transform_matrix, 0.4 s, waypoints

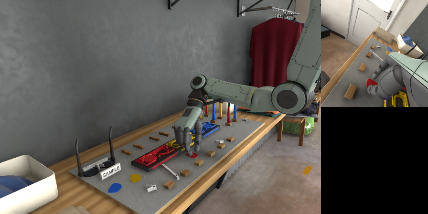R 422 234 38, -14 -3 -99, -27 96 1, 10, tips 20 35 148, 21 77 150, 8 52 89, -14 49 79. Base. Camera -265 715 436, 86 -44 -26, -47 -88 -5
matrix: -0.952 -0.271 -0.144 0.422 -0.269 0.963 -0.035 0.234 0.148 0.006 -0.989 0.038; gripper: 0.010; thumb: 0.020 0.035 0.148; index: 0.021 0.077 0.150; middle: 0.008 0.052 0.089; ring: -0.014 0.049 0.079
base: 0.000 0.000 0.000

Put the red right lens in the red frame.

matrix: -0.952 -0.270 -0.142 0.421 -0.268 0.963 -0.034 0.233 0.146 0.006 -0.989 0.030; gripper: 0.009; thumb: 0.020 0.037 0.148; index: 0.021 0.076 0.150; ring: -0.013 0.049 0.080
